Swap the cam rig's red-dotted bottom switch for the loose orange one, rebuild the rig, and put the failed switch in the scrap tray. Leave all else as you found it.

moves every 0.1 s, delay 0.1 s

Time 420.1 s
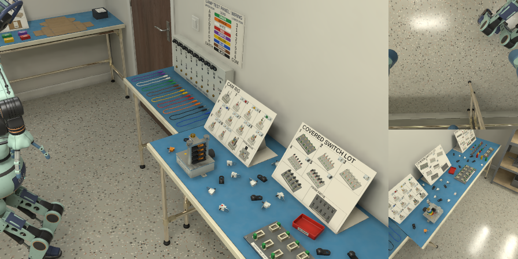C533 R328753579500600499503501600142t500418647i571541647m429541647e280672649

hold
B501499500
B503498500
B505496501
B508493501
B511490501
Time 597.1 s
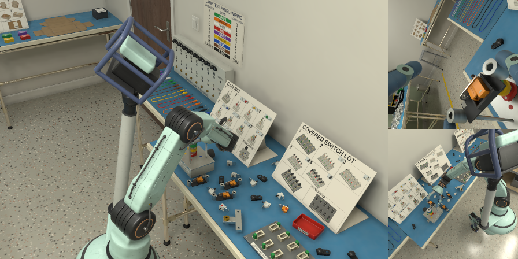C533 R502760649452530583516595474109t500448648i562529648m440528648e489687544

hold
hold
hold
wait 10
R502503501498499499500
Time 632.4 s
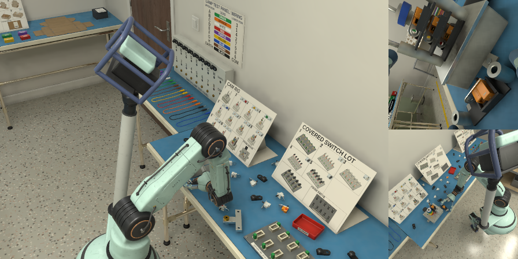C533 R502807624463526589510596476142t500418647i571541647m429541647e509707549

hold
R499500501t500512500i489494500m510494500
hold
R499501501t500511500i491495500m510494500
Rt500507499i503502499m505497499
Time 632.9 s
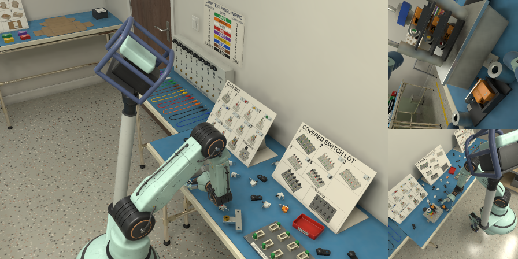C533 R502807624463526589510596475130t500427647i563537647m437536647e509707549

Rt500506500m498501500
Rt500505500m498502500
Rt500506500
Rt500496500i495497501m507497501
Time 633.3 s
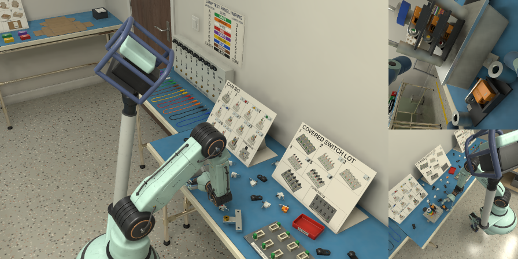C533 R502807625463526589510596476126t500435647i566538646m437536646e509707549

Rt500499501i488493503m514492502
Rt500498500i491494500m509495500
Rt500503500i501501500m499501500
Rt500498500i496500501m504500501
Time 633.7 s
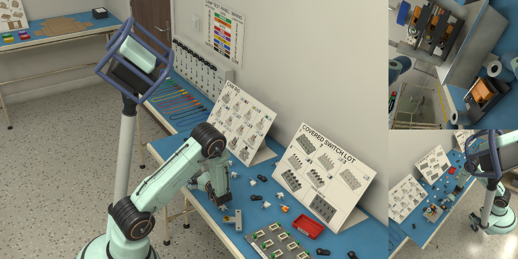C533 R502807625463526589510596475121t500435647i564535647m440532647e509707549

Rt500503501i489496503m512495502
Rt500509501i480489503m520489502
Rt500511501i479489503m521489501
Rm520492501
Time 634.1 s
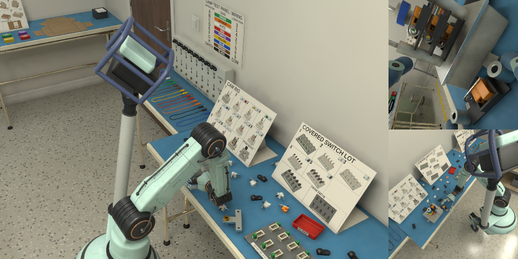C533 R502807625463526589510596475117t500439648i563534647m441531647e509707549

hold
hold
hold
hold
hold
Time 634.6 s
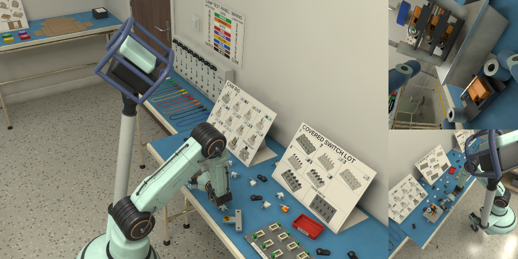C533 R502807625463526589510596475109t500446648i562530648m441527647e509707549

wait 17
R500488500
R500474500
R500463502500499499500
R501457504500498499500
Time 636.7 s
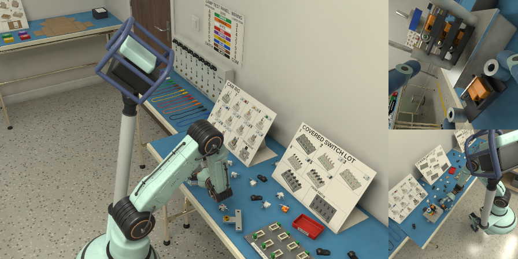C533 R502799625463526589510596475109t500446648i562530648m441527647e507703547

R501453505500497500500
R500450506500497500500
R500451506499497500500
R501450507499497500500
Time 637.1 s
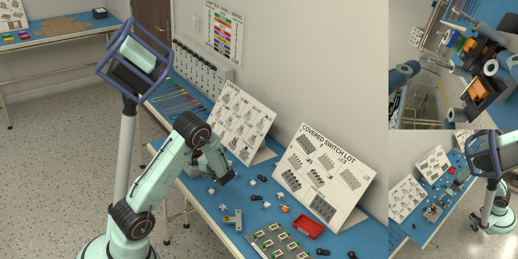C533 R502779627460528587512596475109t500446648i562530648m441527647e496690540

R501451510500497500500
R501454515500497500500
R500465527499496500500
R500481536499496499500
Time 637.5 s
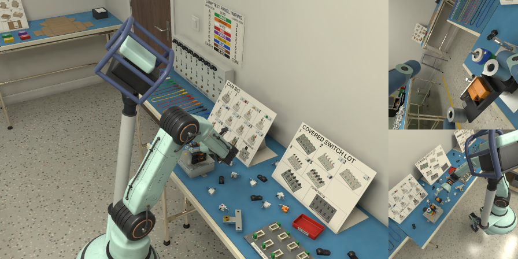C533 R502758632456529585513596474109t500446648i562530648m441527647e485681534

R501498536
R501511529500499500500
R500513520500499500500
R500510513501499500500
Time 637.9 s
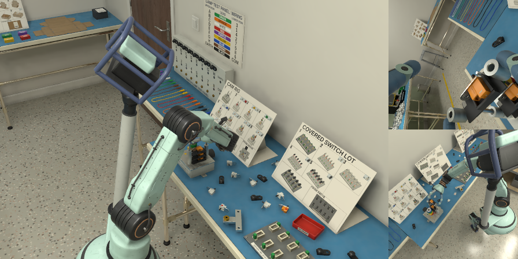C533 R502758647453531583515595473109t500446648i562530648m441527647e487685541

R500505507
R500503504500500500500
hold
hold
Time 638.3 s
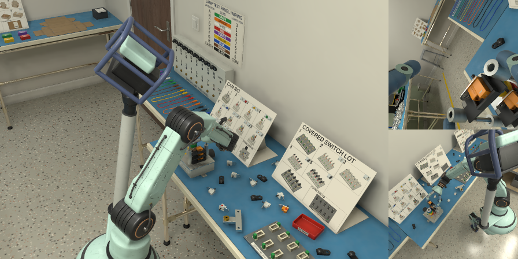C533 R502760650452530582515595474109t500446648i562530648m441527647e489688545

hold
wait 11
R500503500499498499500
R500507499498495498500
R500508499
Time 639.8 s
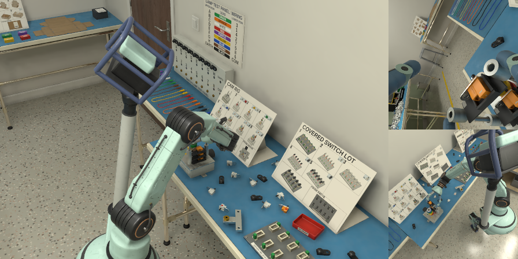C533 R502761649450532581517595473109t500446648i562530648m441527647e490688545

R500508500
hold
hold
hold
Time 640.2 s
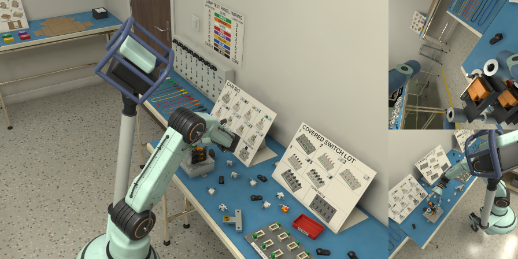C533 R502764649449533580518595473109t500446648i562530648m441527647e491690547

hold
hold
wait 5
R500508499
R500516499
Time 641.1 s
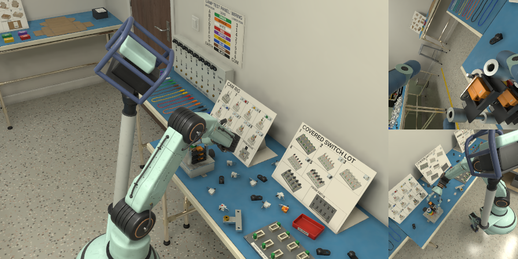C533 R502764649449533580518595473109t500446648i562530648m441527647e491690547

R500518499
R500516500
R500515500
R500513500
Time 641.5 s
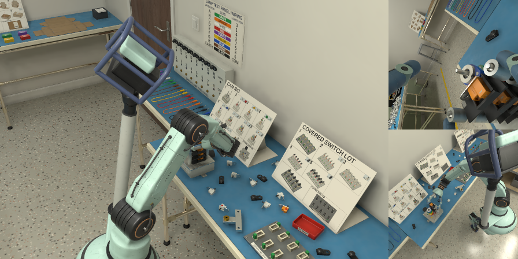C533 R502771649449532580518595473109t500446648i562530648m441527647e494693549

R500508500
R501502500
hold
R500500500
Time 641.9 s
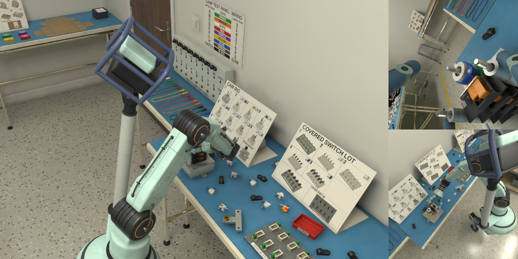C533 R502775649449532580518595473109t500446648i562530648m441527647e495694550

hold
Ri482493502m518493501
Rt500494500i487497502m512497502
Rt500482500i500504502m499505502
Rt500477499i509509499m489512500
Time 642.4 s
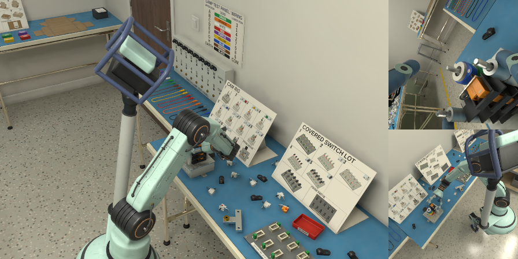C533 R502775649449533580518595473111t500443649i562529648m440525648e495694550

Rt500479498i510510498m487512498
Ri507509498m490512498
Ri502505499m497506499
Ri500501500
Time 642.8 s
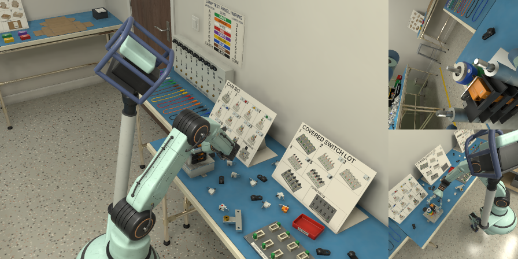C533 R502775649449533580518595473142t500419647i572541647m428540647e495694550

hold
hold
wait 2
R504493493502501501500
R508486487503503502500
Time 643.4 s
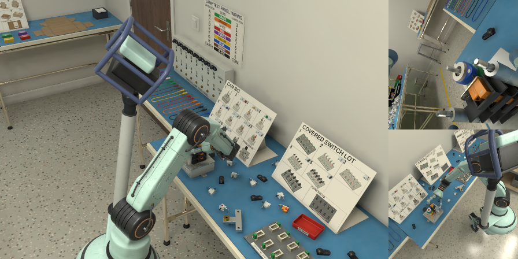C533 R502775649449533580518595473142t500418647i571541647m429541647e495694550

R510483485504503503500
R508486486504503502500
R506491492
R502497497
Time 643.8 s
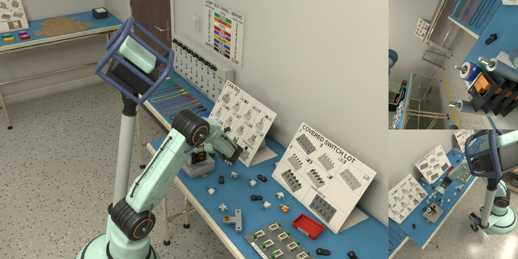C533 R506768643452527583514596477142t500418647i571541647m429541647e494691545

R500500500500500501500
hold
R501500497501499497500t500505500i494497500m505497500
R507503484504493479500t500512500i489494500m510494500
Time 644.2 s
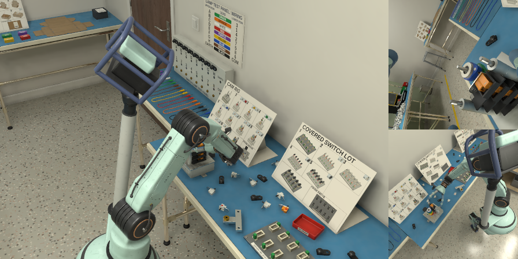C533 R506767643452526584513597478142t500418647i571541647m429541647e494691544

R513506471508487462500t500512500
R515507465510482455500t500509499i491495499m508495499
R515508464509478454500t500506499i491495499m509495499
R515509465508475457500t500505500i490494500m509495500
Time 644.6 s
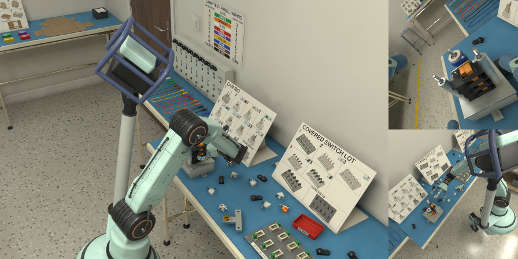C533 R511770632454540579559580494122t500431647i560534647m440535647e492687538

R515510465508472458500t500506500i489494500m510494500
R515512465507470458500t500507500i489494500m510494500
R514513466506469459500t500508500i489494500m510494500
R514513466506467460500t500508500i489494500m510494500
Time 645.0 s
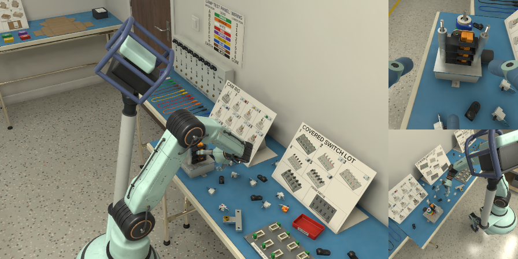C533 R518775616457560567590527533099t500439646i547527646m451528647e490684533

R514514467505467462500t500508500i489494500m510494500
R514516467504465463500t500508500i490494500m510494500
R514517467503463465500t500508500i496497500m509495500
R514518467501460467500t500511500i496498500m505498500
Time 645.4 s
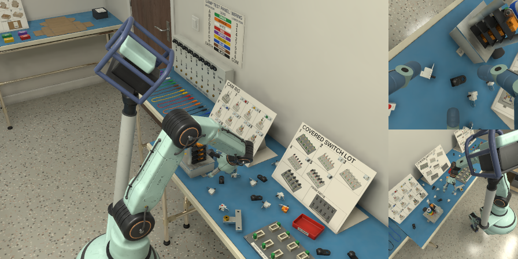C533 R524782601467578554562475574074t500448646i535520646m463521647e487681528

R513518468499458469500t500512500i498499500m503498500
R513518468498456472500t500501500i497499500m503498500
R514518467497455474500t500505499i490494498m510494497
R514518468495455477500t500502500i498499500m503499500
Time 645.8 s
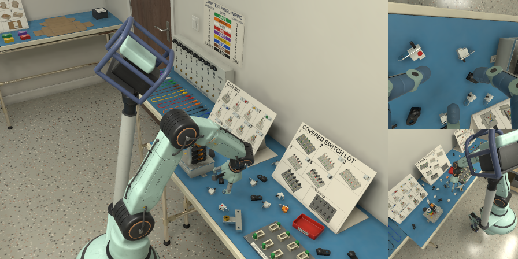C533 R531790586478590537491460591059t500460647i531518647m468518647e486680527

R513518468494454479500t500510498i492495497m508495497
R513518468492453481500t500503500i505503501m495503501
R513519468491451483500
R513519468490451487500i506503502
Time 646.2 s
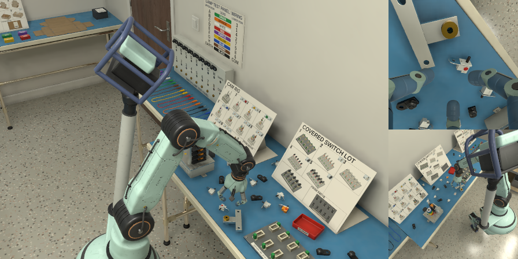C533 R537798571490598518424481562046t500466645i525515645m475514645e487680526

R513517470489455489500t500499501
R508511482492472493500
R502504494
R500500500499498499500
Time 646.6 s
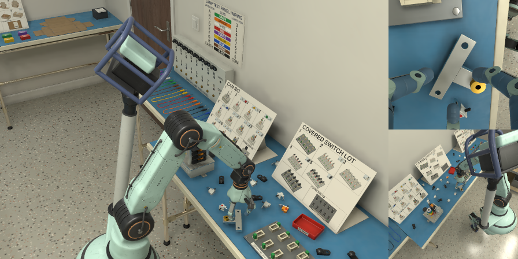C533 R542804559499600501400499508056t500464647i531518647m469518646e489681527

hold
R500500500
R500502500
R500511500
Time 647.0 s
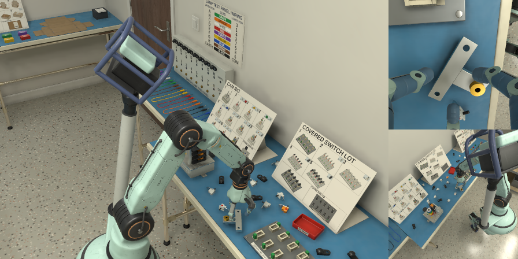C533 R543804559500600500400500506056t500464647i531518647m469518646e489681527

R499519500
R499520500
R500516500
R500510500
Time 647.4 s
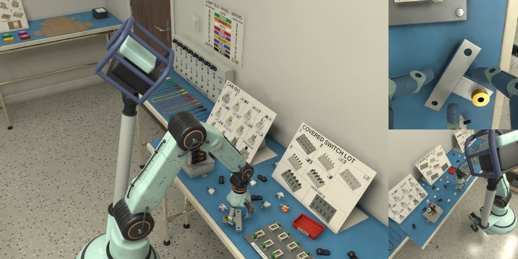C533 R542811559500600500400500506056t500464647i531518647m469518646e492684529

hold
hold
hold
Rt500512500i489494500m510494500
hold
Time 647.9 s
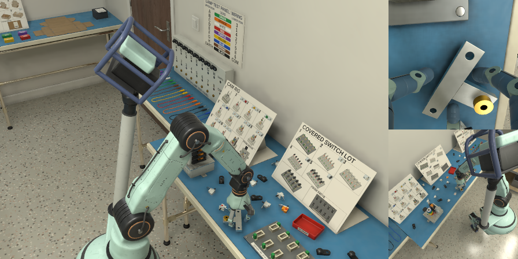C533 R542813559500600500400500506056t500464647i531518647m469518646e494685530

Rt500513500i489494500m510494500
Rt500503499i496498498m504498499
Rt500507497i491494495m508495496
Rt500512494i484491492m514492493
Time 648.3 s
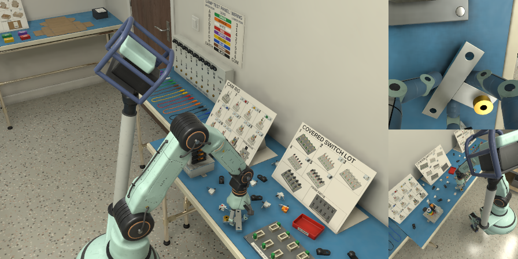C533 R542813559500600500400500506035t500475647i522513647m478513647e493685530

R500495500t500511495i486492493m512493494
R500485500t500510496i487492494
R497476507500502500500
R491472519500506500500
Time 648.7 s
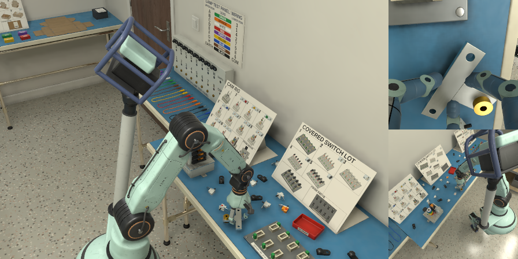C533 R542811559500600500400500506032t500477646i520512646m479512646e492684529

R487472529500510501500t500511496i486490493m514492494
R485474536500512501500t500513495i484489492m516491493
R483474540500513500500t500514494i482488490m517490491
R482475541500513500500
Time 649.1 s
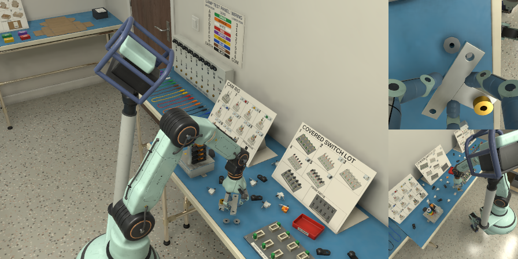C533 R537799570500600500402500520031t500476646i521512646m480512645e485680529

R482475541500513501500
R483475541500513501500
R483475541500514501500
R482475540500513501500
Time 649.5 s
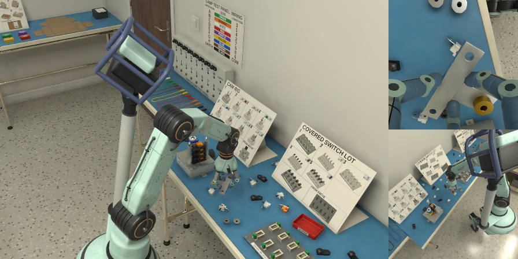C533 R529787588500600500408501539031t500476646i521511646m480512645e481679533

R482476541501513500500
R482476542501513500500
R482479541500513501500
R482481543500514501500
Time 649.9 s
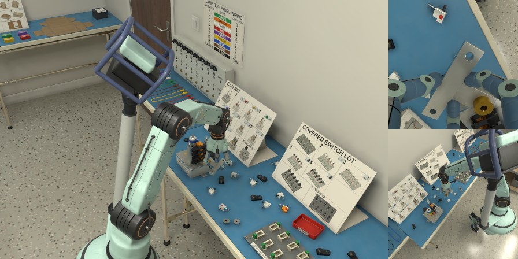C533 R521777606500600500418500557031t500476646i521511646m480512645e478680539

R481486544500513500500
R480489546501513500500
R480493547501514500500
R480497546500513500500
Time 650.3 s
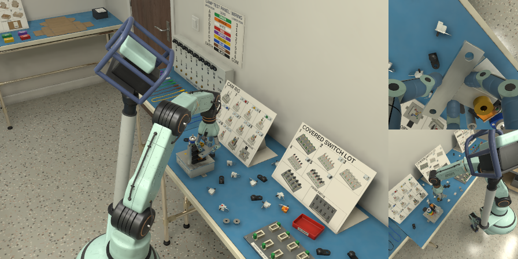C533 R513770626500600500431500573031t500476646i521511646m480512645e478684550

R482499542500512500500
R484500537501510500500i482489491m516489492
R488500527501507500500
R492500518501505500500
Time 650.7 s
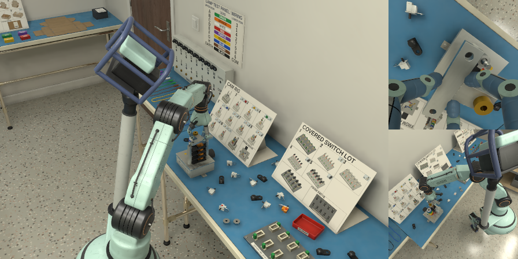C533 R505769645500600499446501584031t500476646i521511646m480512645e476692564

R495500511501504500500
R497499507
hold
R500500501
